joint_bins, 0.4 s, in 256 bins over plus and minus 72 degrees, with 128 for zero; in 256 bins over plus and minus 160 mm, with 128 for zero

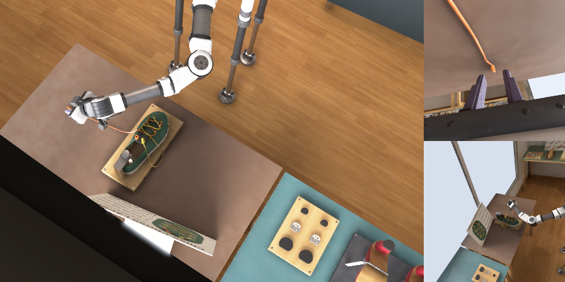R joints -33 73 82 73 73 65 -123, 860 -191 30, 3 -69 -73, 100 4 1, 30. Torso joints 630. Base. Camera 1322 504 1699, -34 -10 -93, -48 87 8

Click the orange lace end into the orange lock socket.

128 127 129 127 128 127 129 38 128 128 128 128
